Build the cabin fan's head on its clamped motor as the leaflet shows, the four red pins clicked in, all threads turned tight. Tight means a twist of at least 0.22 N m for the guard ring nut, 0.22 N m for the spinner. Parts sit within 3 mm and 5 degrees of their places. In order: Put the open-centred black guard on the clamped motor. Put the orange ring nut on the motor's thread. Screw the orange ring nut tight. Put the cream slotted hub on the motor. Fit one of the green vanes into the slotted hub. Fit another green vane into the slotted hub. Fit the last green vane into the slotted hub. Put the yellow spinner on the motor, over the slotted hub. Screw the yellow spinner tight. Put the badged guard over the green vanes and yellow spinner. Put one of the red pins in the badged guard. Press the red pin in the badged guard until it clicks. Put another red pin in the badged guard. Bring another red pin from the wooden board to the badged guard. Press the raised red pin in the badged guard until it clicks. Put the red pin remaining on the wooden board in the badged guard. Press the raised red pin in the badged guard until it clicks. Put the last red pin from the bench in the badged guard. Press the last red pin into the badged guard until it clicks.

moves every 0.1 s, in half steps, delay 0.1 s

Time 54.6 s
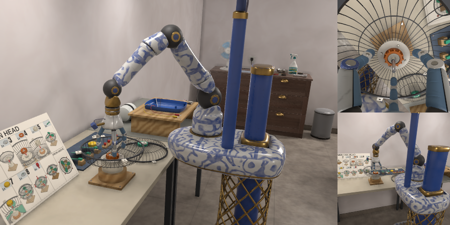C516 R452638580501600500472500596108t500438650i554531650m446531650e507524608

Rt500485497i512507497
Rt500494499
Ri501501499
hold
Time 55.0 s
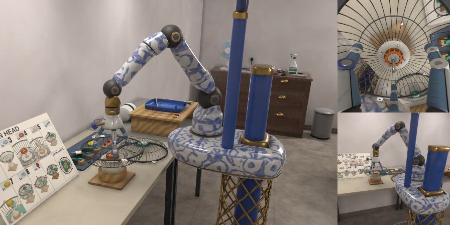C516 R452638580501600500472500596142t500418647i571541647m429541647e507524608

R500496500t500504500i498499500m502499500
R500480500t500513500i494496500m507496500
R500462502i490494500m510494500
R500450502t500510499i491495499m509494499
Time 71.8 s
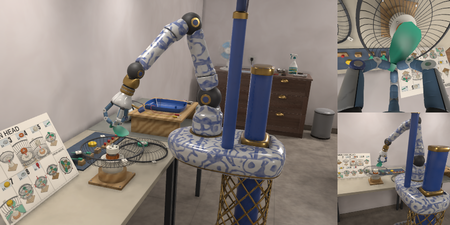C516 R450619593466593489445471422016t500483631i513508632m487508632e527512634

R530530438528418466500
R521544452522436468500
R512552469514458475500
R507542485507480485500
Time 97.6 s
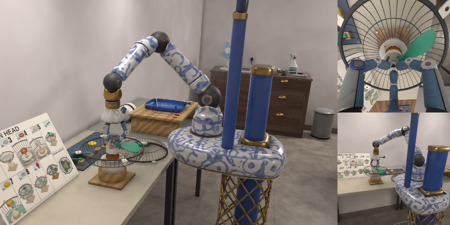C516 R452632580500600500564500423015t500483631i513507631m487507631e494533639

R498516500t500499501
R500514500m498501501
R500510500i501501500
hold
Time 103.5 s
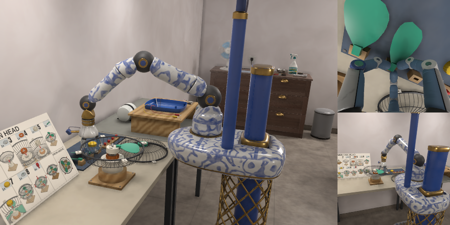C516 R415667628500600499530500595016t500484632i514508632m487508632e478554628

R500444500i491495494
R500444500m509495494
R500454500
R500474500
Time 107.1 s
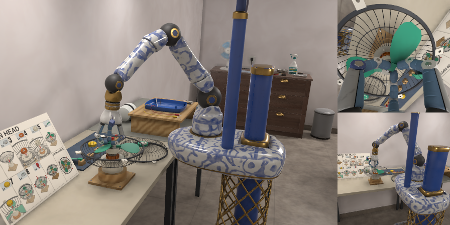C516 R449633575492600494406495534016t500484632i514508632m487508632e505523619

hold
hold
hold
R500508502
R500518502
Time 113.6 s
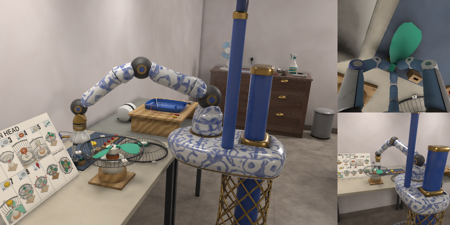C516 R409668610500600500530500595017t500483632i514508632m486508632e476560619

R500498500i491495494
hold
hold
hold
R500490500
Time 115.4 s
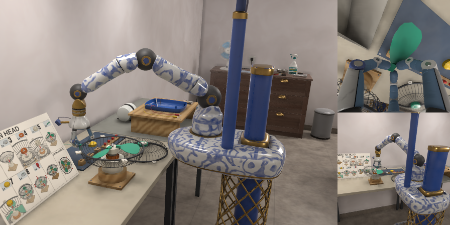C516 R409649610500600500530500595016t500483631i513508631m486508632e481550620

R515428491497514520500e553424506
R535414482493526539500e592386502
R564416463484536551500
R587430450478542552500
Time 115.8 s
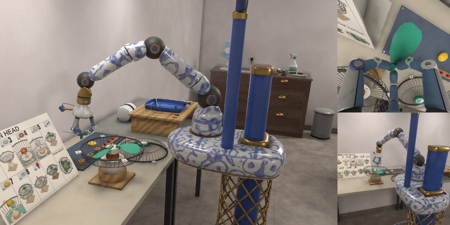C516 R412634608485599498539508592016t500483631i513508631m486508632e493534620

R602450441479546521500
R608470436487546485500
R603492431499548456500
R596508433512548445500
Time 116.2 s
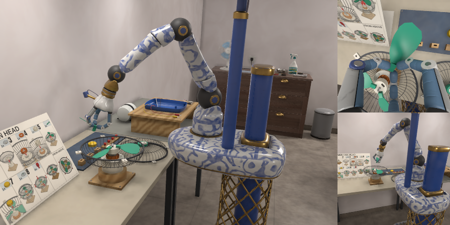C516 R432623596466594494563527572016t500483631i513508631m486508632e517517615

R573530451517534455500
R546546469514518471500e474530450
R523542486507508485500m510495494e481524461
R508526495e490514475
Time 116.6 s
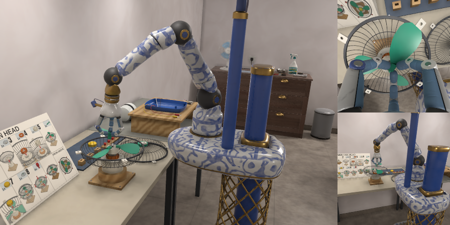C516 R448628586495600508584500554016t500483631i513508631m486508632e515521604

R500514500e497508486
R500506500e499506490
R500502500e501504490
Re501502490
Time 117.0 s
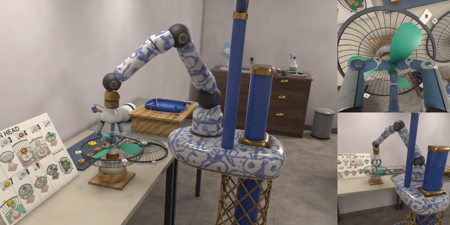C516 R449632585497600508585498553016t500483631i513508631m486508632e514523600

hold
R500500502
hold
R500500500
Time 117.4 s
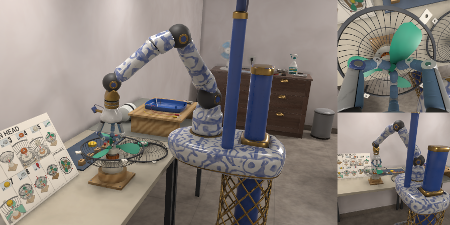C516 R449632585498600508585498553016t500483631i513508631m486508632e515523598

R500502500
R500508500
R500516502
R500516502e497508486
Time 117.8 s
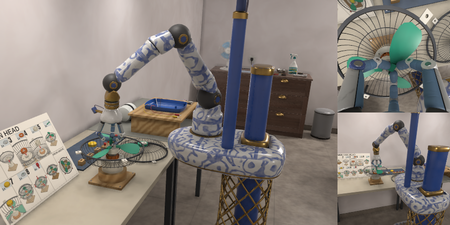C516 R449633585497600508585498553016t500483631i513508631m486508632e514523598

R500514500498500500500e501508484
R500510500i491496495
hold
hold
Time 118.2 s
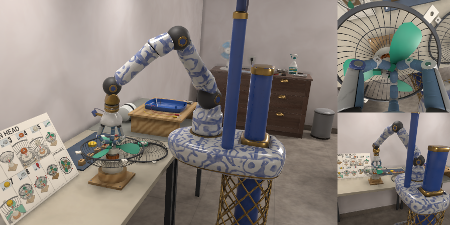C516 R449636585498600508585498553016t500484631i513508631m487508632e514525596

R502500500
hold
hold
hold
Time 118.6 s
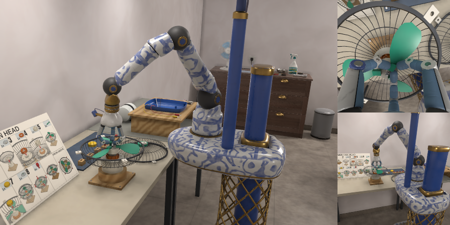C516 R449636585498600508585498553016t500484631i513508632m486508632e514525596

R500500500t500503498i496498497m505498497
R500502500t500500499i499500500m501500500
Rt500499500i501500500m499500500
R500498500t500498500i502501500m498500500
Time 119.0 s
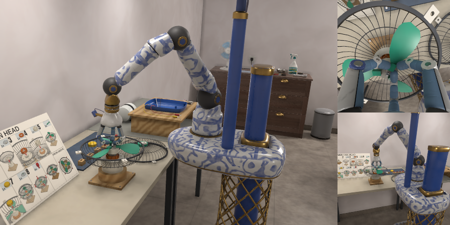C516 R449636585498600508585498553016t500483631i513509632m487509632e514525596

Rt500498500i503501500m497501500
R500494500t500497500i503501500m497501500
R500482500i503501500m497502500
R500472500500496500500t500500501i501500500m499500500
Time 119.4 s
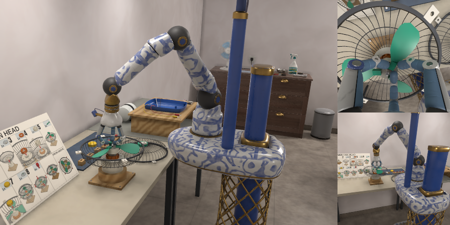C516 R449636585498600508585498553021t500480631i515510632m484509632e514525596

R502478496498486498500t500503500i497498499m504498499
R503490492498476496500t500502501i499499501m501499501
R505498490496468496500t500502499i498498499m502498499
R505500488496464496500t500500501i501500501m499500501
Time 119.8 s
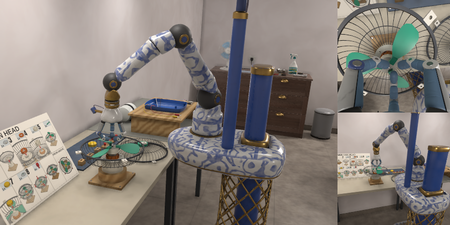C516 R450632584498600506579498561019t500482632i515509632m485509632e515523598

R505500488496464496500
R505500488496464496500t500500501
R505500490494466496500
R503502492494472498500
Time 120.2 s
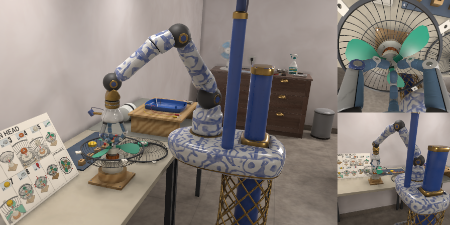C516 R451632581499600503560498580020t500482633i515509632m485509633e514522600

R502508494496482498500
R502516496498490498500
R500518498500496500500
R500516500
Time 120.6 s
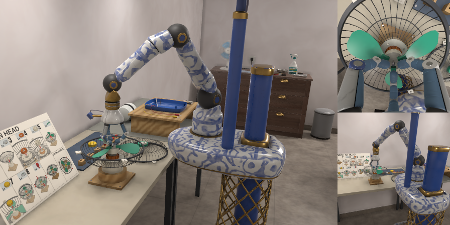C516 R451634580501600500547500588020t500482633i515509633m485509633e513523601

R502510500
R500506502
hold
R500502500
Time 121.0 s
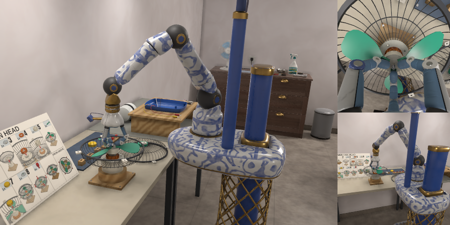C516 R451636580500600500547500588020t500482633i515509632m485508633e512524600

Rm500501500
hold
hold
hold
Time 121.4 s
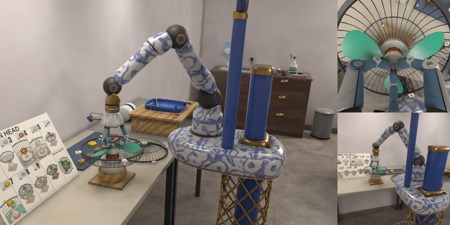C516 R451636580500600500547500588020t500482632i515509632m485509632e512524600

hold
Rm499501501
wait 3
Ri501501501
hold
R500500500
R500484502
R500464502m499501501
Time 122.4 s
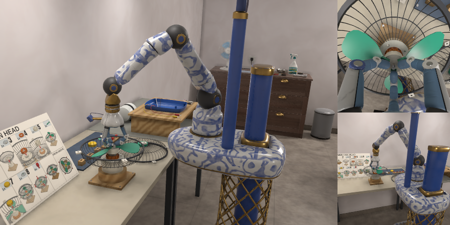C516 R451636580500600500547500588020t500482633i516509633m484509633e512524600

R502458500
R500464500i500500499m500499500
R498478500
R500492500
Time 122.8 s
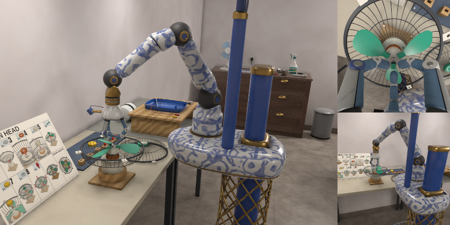C516 R451628580500600500547500588021t500482633i516509633m484509633e515521602

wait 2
Ri500500501
Rt500494505i505503506m495503505
Rt500477513i521512515m479513514
Rt500454516i536521516m464521516
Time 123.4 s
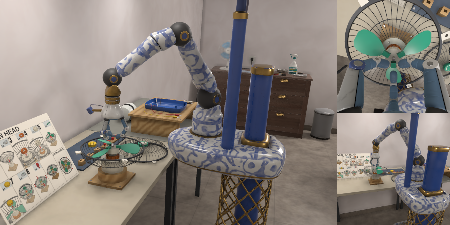C516 R451628580500600500547500588027t500479636i519511636m482510636e516521603

Rt500446509i544525509m456526509
Rt500463501i537521500m463522500
Rt500479497
Rt500491498m490506497
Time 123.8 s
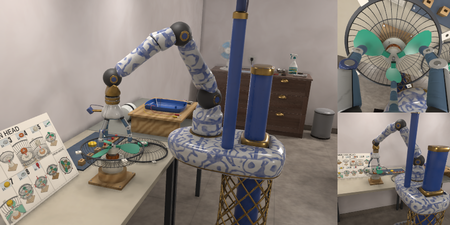C516 R451628580500600500547500588134t500424648i565537649m435538648e516521602

Rt500495499
hold
R500498502t500504500i498499500m502499500
R497488510498498504500t500511500i493496500m507496500
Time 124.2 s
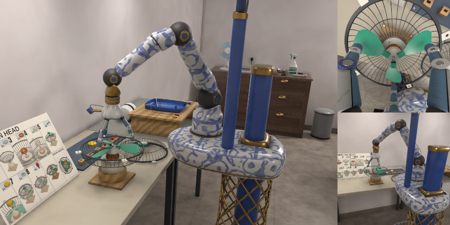C516 R451628580500600500547500588142t500418647i570541647m430541647e516521602

R492478523497492508500t500512500i490494500m510494500
R483476541493480521500t500510500i490495500m510494500
R476480560492468533500t500507500i491495500m509494500
R473488570497458540500t500505500i491495500m510494500
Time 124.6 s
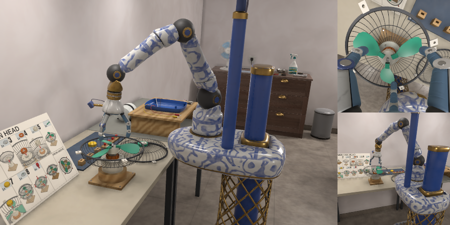C516 R448624586490599496537508593121t500431647i559534647m441534647e519518607

R471494570503452542500t500505500i491494500m510494500
R469498570511448541500t500506500i491494500m510494500
R469500574521446541500t500507500i491495500m510494500
R466504581530442532500t500508500i490495500m510494500
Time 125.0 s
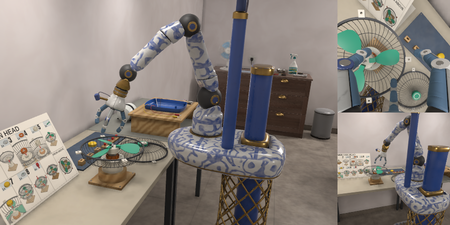C516 R441622601463592491498509600099t500438647i549528647m452527647e526513618

R462508585537440519500t500508500i490495500m510494500
R458512587541438509500t500508500i490494500m510494500
R458514587542438505500t500508500i490494500m504498500
R458518587544440503500t500508500i496497500m505498500
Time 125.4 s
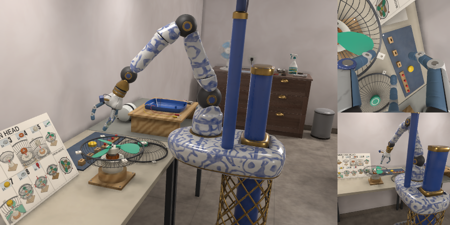C516 R433624619454589496455481587076t500448647i538522647m464521647e522513625

R458520585544440503500t500511500i496498500m504498500
R460524585542438501500t500504499i498499499m502499499
R462528585542438497500t500504499i492496498m507496498
R462534583542440495500t500502500i499499500m501499500
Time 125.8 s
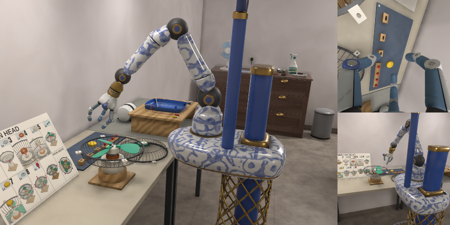C516 R424629638453588503423458549063t500458647i533519647m467519646e514517634

R461538579542440495500t500505500
R463542575535440486500t500502500i502501501
R465546571530440476500t500505499i494497499m506496499
R468552562522442466500t500502500i501500500m499500500
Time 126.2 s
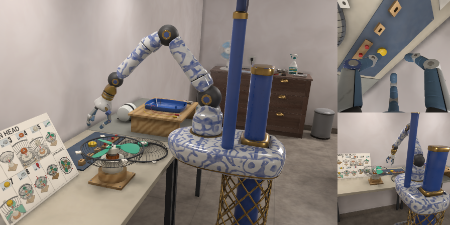C516 R416638655459591507409459498058t500461647i531518647m469518647e504525645

R474554552513446461500m499501500
R477558542507450459500
R480562533501454462500
R486556523498468468500
